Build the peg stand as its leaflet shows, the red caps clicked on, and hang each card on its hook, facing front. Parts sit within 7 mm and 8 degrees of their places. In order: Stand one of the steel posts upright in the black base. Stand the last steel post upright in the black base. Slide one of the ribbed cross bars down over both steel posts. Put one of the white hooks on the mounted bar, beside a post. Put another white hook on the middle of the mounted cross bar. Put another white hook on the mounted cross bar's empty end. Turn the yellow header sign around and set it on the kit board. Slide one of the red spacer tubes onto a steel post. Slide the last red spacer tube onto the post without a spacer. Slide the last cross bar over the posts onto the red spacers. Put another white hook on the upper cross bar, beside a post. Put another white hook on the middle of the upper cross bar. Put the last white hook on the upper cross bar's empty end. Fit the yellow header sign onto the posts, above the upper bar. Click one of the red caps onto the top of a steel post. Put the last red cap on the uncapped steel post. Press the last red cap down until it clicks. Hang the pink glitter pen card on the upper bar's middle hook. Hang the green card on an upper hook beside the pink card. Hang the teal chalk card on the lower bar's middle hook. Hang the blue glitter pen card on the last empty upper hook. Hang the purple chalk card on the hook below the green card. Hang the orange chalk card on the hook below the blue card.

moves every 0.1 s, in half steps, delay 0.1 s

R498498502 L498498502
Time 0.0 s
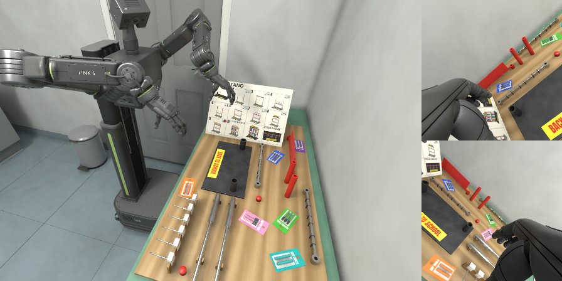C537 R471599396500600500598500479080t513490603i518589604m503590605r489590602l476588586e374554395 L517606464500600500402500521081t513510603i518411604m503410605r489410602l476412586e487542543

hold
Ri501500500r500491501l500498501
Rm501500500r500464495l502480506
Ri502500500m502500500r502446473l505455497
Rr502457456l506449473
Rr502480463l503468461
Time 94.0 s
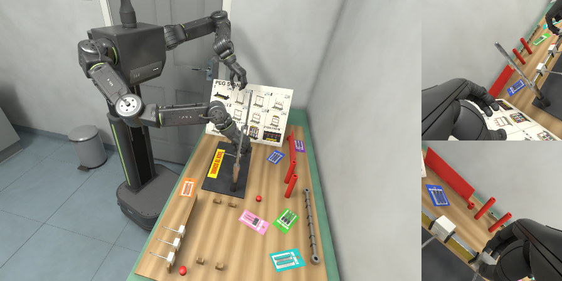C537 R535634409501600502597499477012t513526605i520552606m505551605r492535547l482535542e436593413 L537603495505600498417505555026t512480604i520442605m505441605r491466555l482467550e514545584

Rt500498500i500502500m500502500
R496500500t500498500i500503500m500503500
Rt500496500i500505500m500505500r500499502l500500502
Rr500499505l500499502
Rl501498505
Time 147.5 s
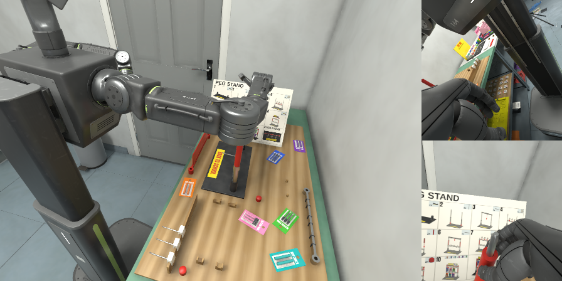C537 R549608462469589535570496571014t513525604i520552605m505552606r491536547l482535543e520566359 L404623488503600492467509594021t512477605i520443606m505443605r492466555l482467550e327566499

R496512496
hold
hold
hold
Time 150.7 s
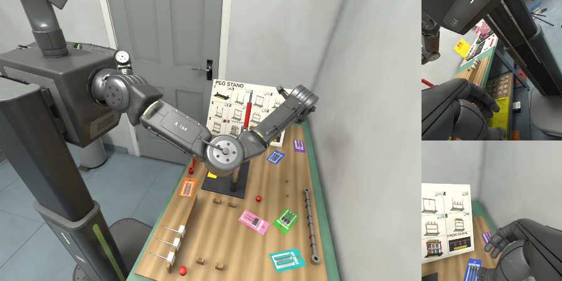C537 R579607421474587542586502550024t513521605i520559605m505558605r491534555l482533550e510592351 L404623488503600492467509594021t512477605i520443606m505443605r492466555l482467550e327566499

R534578395494538504500
R530578395492538505500
R528578394490538503500
R526578394490538501500
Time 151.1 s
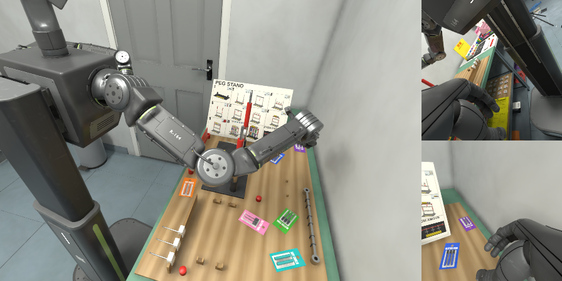C537 R586620403480588544595506531026t513520605i520559605m505559606r492534555l482533550e505598347 L404623488503600492467509594021t512477605i520443606m505443605r492466555l482467550e327566499

R524578394490538499500
R522578394490538499500
R520578394488538497500
R518578394488536495500e477514484
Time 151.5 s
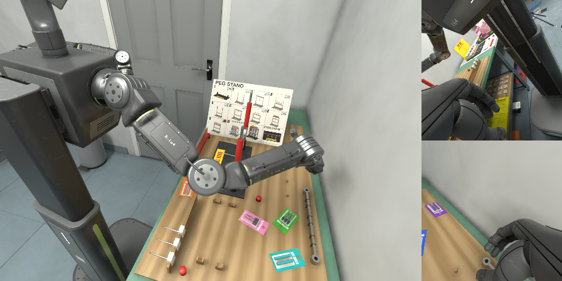C537 R591634385489590543599508509026t513520605i520559605m505559606r492534555l482533550e500603344 L404623488503600492467509594021t512477605i520443606m505443605r492466555l482467550e327566499

R518580396487536493500
R516580398487534493500
R515580405489532493500
R514576419489526493500
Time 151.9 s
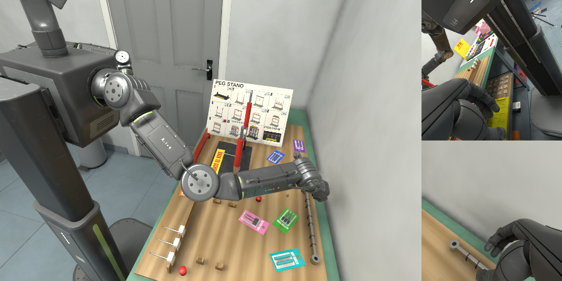C537 R594648368500592538599505488026t513520605i520559605m505559606r492534555l482533550e496605343 L404623488503600492467509594021t512477605i520443606m505443605r492466555l482467550e327566500

R511568435491522493500
R509556455494514494500
R506544473496510496500
R503526488
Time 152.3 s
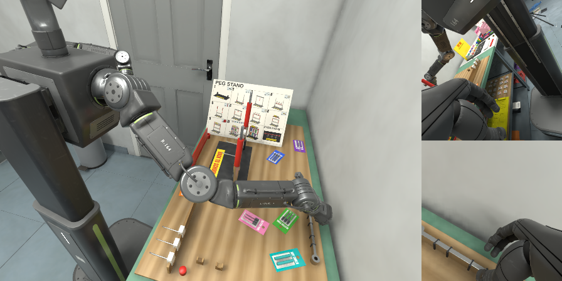C537 R597659357507594534597501477026t513520605i520559605m505559606r492534555l482533550e497607345 L404623488503600492467509594021t512477605i520443606m505443605r492466555l482467550e327566500

hold
hold
hold
R498512506t500504500i500497500m500496500
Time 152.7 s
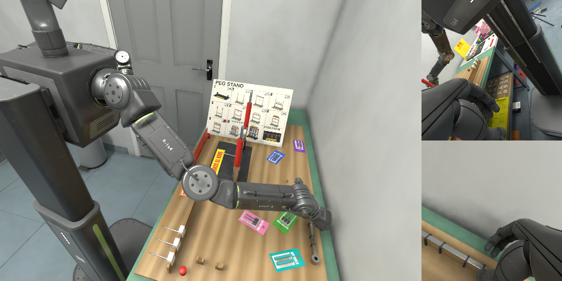C537 R597662356508594533597500475026t513520605i520559605m505559606r492534555l482533550e497607346 L404623488503600492467509594021t512477605i520443606m505443605r492466555l482467550e327566500

R501524512t500505499i499498500m500497499
R503532514t501512497i499494499m500494498r500500498l500500499
R503532514500500498500t500502500i500499500m500498500r500500501l501500500
R501526510t500506498i500496499m500496499r500500499l501500499
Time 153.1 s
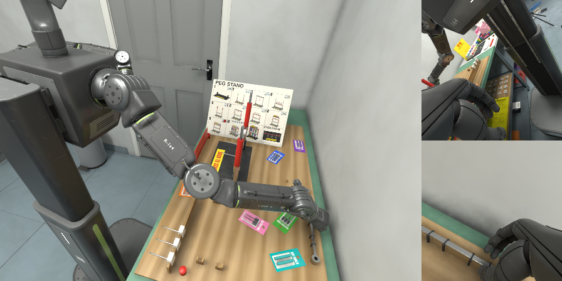C537 R598666358508594533597500475014t513528603i520555605m505554604r492534554l482533550e498608348 L404623488503600492467509594021t512477605i520443606m505443605r492466555l482467550e327566500

R499520508t499495501i500501500m500501501r500500501l500500501
hold
R498504502
Rm500501500
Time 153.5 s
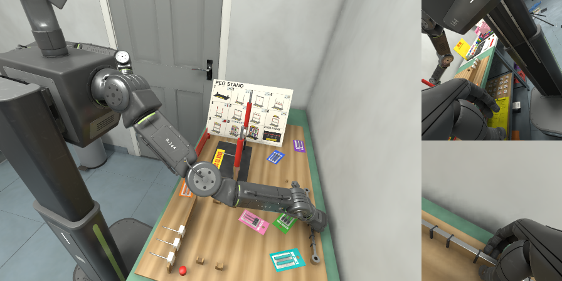C537 R598670360509594533597500475017t512524604i520555605m505554605r492534555l482533550e499609351 L404623488503600492467509594021t512477605i520443606m505443605r492466555l482467550e327566500

Rt500501501i500499501m500497500
Rt500504500i500497500m500495500
Rt500505500i500496500m500495500
Rt500505500i500494500m500495500
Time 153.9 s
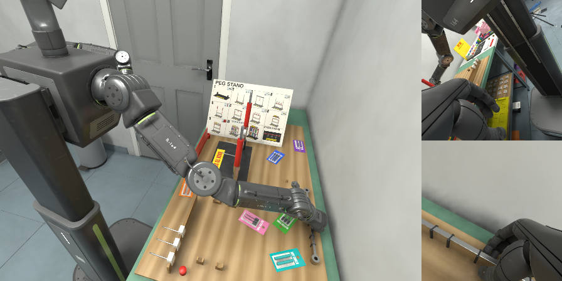C537 R598670360509594533597500475012t512527604i520553605m505550605r492534555l482533550e499609352 L404623488503600492467509594021t512477605i520443606m505443605r492466555l482467550e327566500

Rt500504500m500495500
Rt500504500i500495500m500499500
Rt500504500i500494500
Rt500501500i500498500m500497499
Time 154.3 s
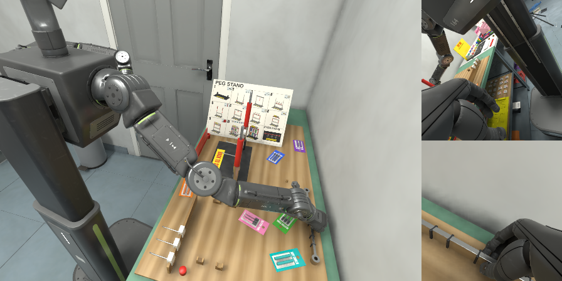C537 R598670360509594533597500475005t512530605i520548606m506549606r492534555l482533550e499609352 L404623488503600492467509594021t512477605i520443606m505443605r492466555l482467550e327566499

Rt501509497i499495498m499493497r500500499l501500499
Rt502517493i498491496m499489495r500500497l501500498
Rt503522490i497488495m499487494
Rm499488494l501500498
Ri498488495m499487494r500500498l501500498
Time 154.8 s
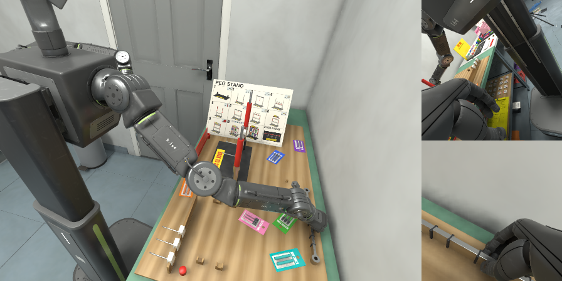C537 R598670360509594533597500475002t513532604i519548606m505548606r492534553l483533548e499609352 L404623488503600492467509594021t512477605i520443606m505443605r492466555l482467550e327566500

Rr500500498
Rr500500498l500500498
hold
Rr500500498l500500498
R496488500
R496474500
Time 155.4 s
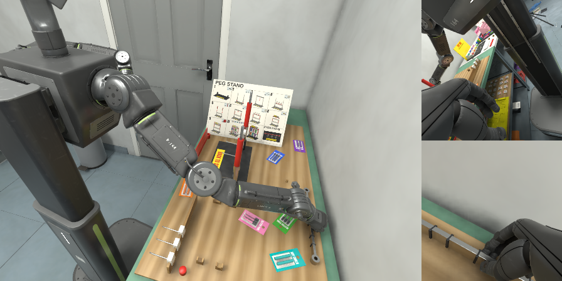C537 R598670360509594533597500475002t513532604i521547605m507547606r492534550l483533545e499609351 L404623488503600492467509594021t512477605i520443606m505443605r492466555l482467550e327566500

R494448504t502522490m497488494r500501498l500501499
R489422517502496500500
R477406536502492502500
R464398557504486506500
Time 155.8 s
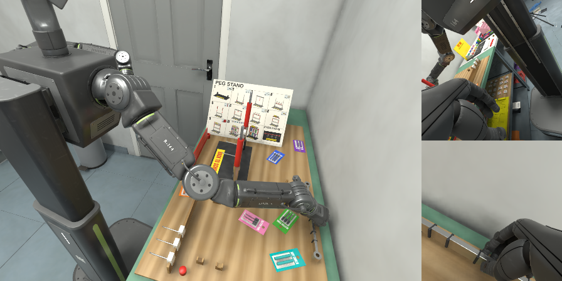C537 R597660362508594533597500477002t512532604i521547605m504547606r492534548l482534544e496608346 L404623487503600492467509594021t512477605i520443606m505443605r492466555l482467550e327566499

R455400574507480508500
R448408582509474509500r499501499l500501499
R448420580511472509500
R451432572511474507500e499488484
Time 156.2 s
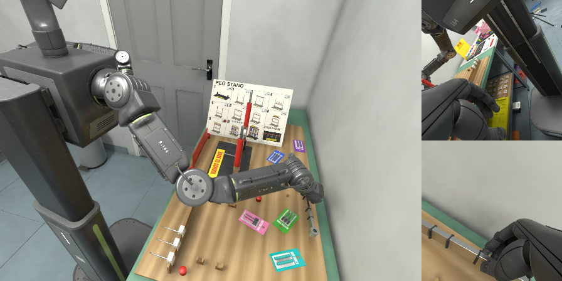C537 R589644375499593537599505489002t512532604i521547605m504547606r491535547l482534543e493607341 L404623488503600492467509594021t512477605i520443606m505443605r492466555l482467550e327566500

R460444559509478507500
R469458546506484506500
R478472532504488504500
R487484517
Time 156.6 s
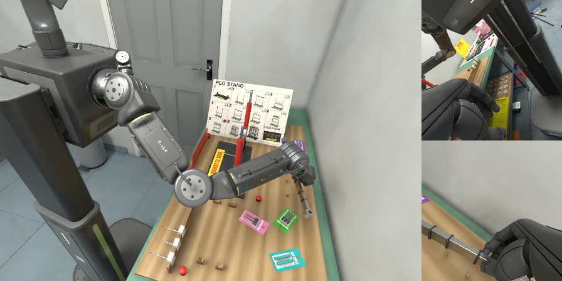C537 R584637384493591540600508499002t512532604i521547605m504547606r491535547l482535543e493606340 L404623488503600492467509594021t512477605i520443606m505443605r492466555l482467550e327566500

hold
hold
hold
hold
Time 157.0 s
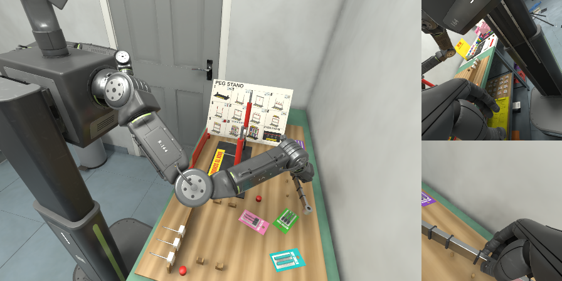C537 R583637385491591541600509501002t512532604i521547605m504547606r491535547l482535543e493606340 L404623488503600492467509594021t512477605i520443606m505443605r492466555l482467550e327566499

hold
hold
R496494500
Ri496488494r500501500
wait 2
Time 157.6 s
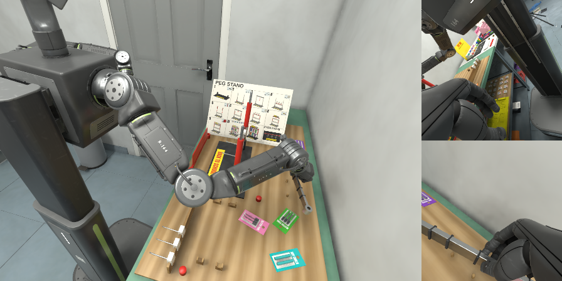C537 R583636385491591541600509501002t512532604i520547605m504547606r491535547l482535543e493606340 L404623488503600492467509594021t512477605i520443606m505443605r492466555l482467550e327566499

B500501499
B501503494
B503507486
B505511478
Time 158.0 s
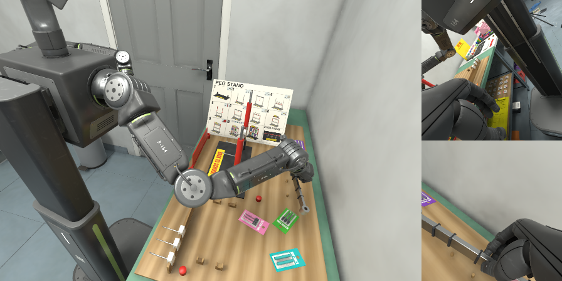C537 R582636384492591541600509500002t512532604i518547605m504547606r491536547l482535543e493606339 L405623488503600492468509594021t512477605i520443606m505443605r492466555l482467550e327566500

B506515470
B507518463
B509521456
B510524450
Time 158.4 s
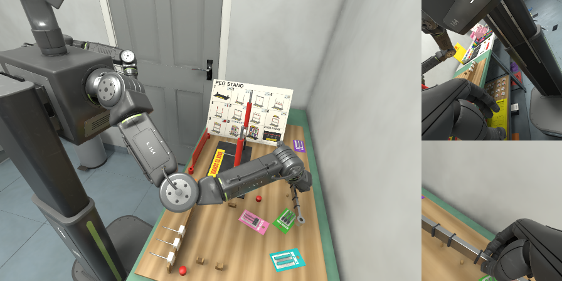C537 R577636373495591541599509492002t512532604i518547605m504547606r491536547l482535543e484606336 L408623491502600491476509597021t512477605i520443606m505443605r492466555l482467550e333566510

B512528444
B513530439
B514533433
Ri499488495 B515535429
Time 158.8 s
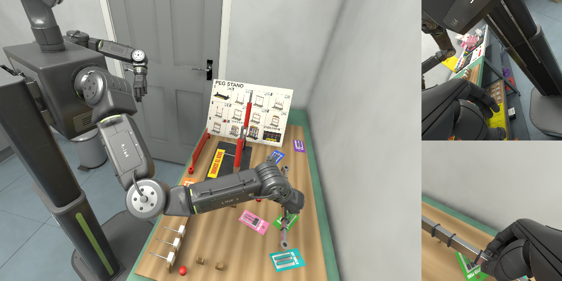C537 R563636352502591542597509476002t512532604i518547605m504547606r491536547l482535543e466606331 L417623496501600491492509599021t512477605i520443606m505443605r492466555l482467550e345566527

B517536425
B517537422
B518539418
B518541416
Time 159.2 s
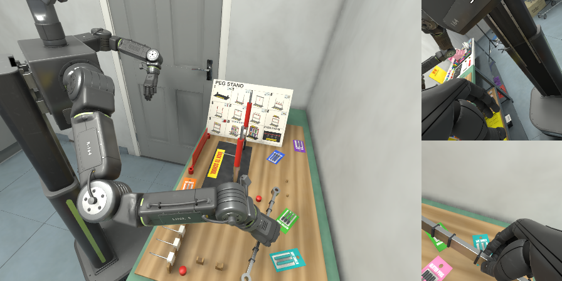C537 R537636325512591540588509453002t512532604i518547605m504547606r491536547l482535543e433606329 L431623502499600491517509598021t512477605i520443606m505443605r492466555l482467550e373566552

B519541416
Rt502521490 B519541416
B519541415
B519540416
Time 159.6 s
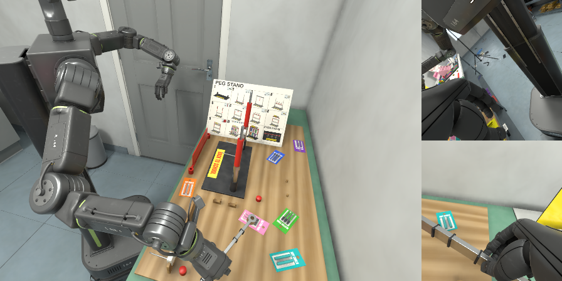C537 R508636308521591536575509435002t512532604i518547605m504547606r491536547l482535543e412606334 L443623503497600492538509592021t512477605i520443606m505443605r492466555l482467550e394566564

B518539418
B517539420
B517538423
B516536426
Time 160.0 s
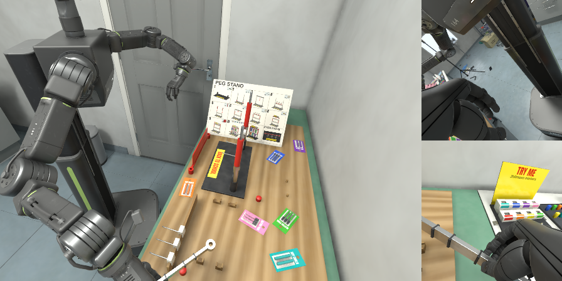C537 R469637296530591529554509417002t512532604i518547605m504547606r491536547l482535543e380606349 L460623501495600493562509578021t512477605i520443606m505443605r492466555l482467550e432566573

B515533430
B514531435
B513529441
B511526447
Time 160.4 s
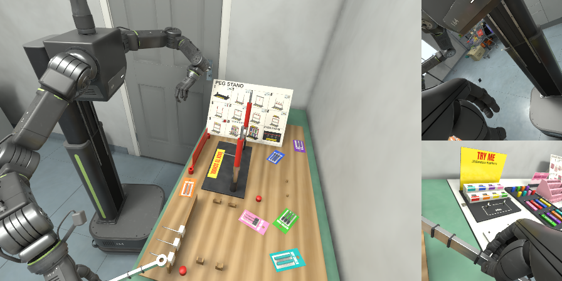C537 R442636294534591523538509408002t512532604i518547605m504547606r491536547l482535543e366606359 L470623498494600494575509566021t512477605i520443606m505443605r492466555l482467550e452566573

B510523453
B508520460
B506517467
B505513474
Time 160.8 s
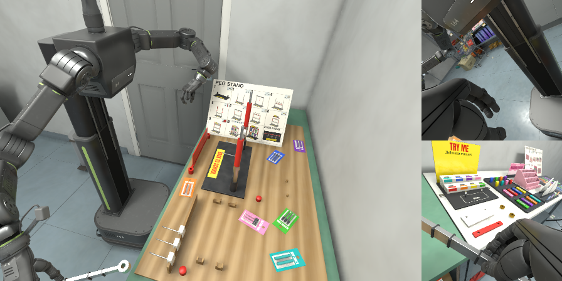C537 R419636296538591518523509403002t512532604i518547605m504547606r491536547l482535543e353606374 L478623493493600495584509553021t512477605i520443606m505443605r492466555l482467550e474566570

B504509481
B502505489
hold
hold
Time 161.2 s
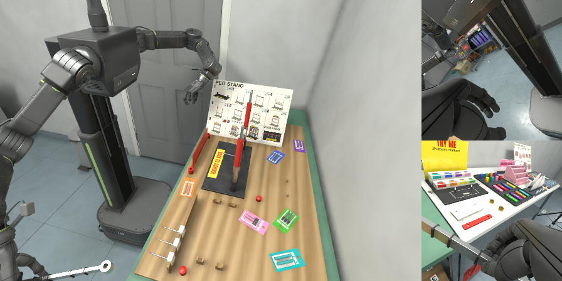C537 R412636298538591516519509402002t512532604i518547605m504547606r491536547l482535543e351606377 L481623491492600495587509549021t512477605i520443606m505443605r492466555l482467550e478566569

hold
hold
hold
R511484515502494498500
